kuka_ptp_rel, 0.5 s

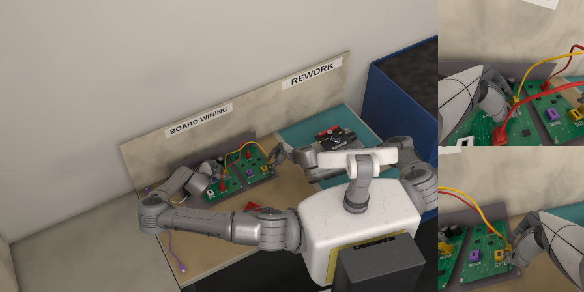R joints 51 30 -80 104 6 -60 132, 622 82 51, 13 63 -76, 97 -25 -4, 15, tips 15 29 134, 17 72 135, 6 47 80, -11 43 71. L joints 51 74 -78 94 -125 6 -94, 633 285 47, 17 -67 -73, -97 -24 0, 15, tips 15 -28 134, 16 -73 135, 7 -46 80, -11 -44 71. Torso joints 731. Base. Camera -628 442 1690, 65 -8 -76, -23 -97 -10

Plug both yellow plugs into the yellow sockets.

R: PTP_REL {A1 -0.33, A2 -0.52, A3 -0.15, A4 -1.01, A5 -0.48, A6 0.55, A7 0.07}
R: GRIP(14.6)
L: PTP_REL {A1 0.02, A2 -0.02, A3 -0.05, A4 -0.05, A5 0.01, A6 -0.04, A7 0.00}
